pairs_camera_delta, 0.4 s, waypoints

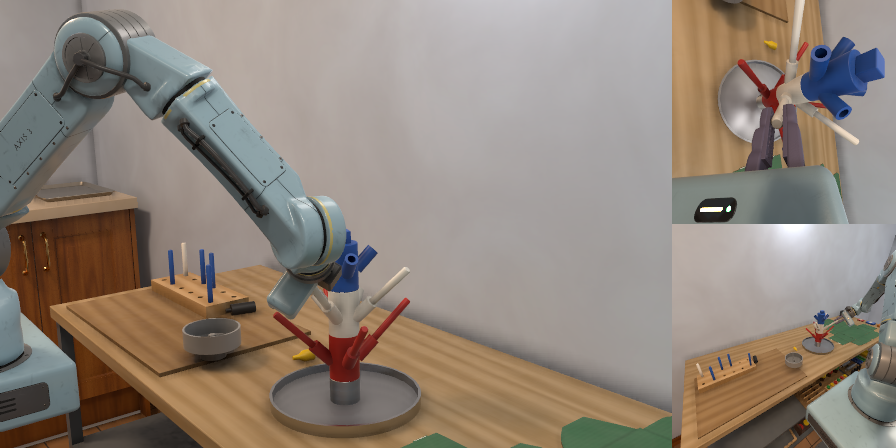R -35 84 1056, 0 38 92, 54 -78 32, 10. Base. Camera 521, -3 -98 -20

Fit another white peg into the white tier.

position x=+0 y=+0 z=+0 grip=+12 | base forward=+0 left=+0 turn_left=+0.0
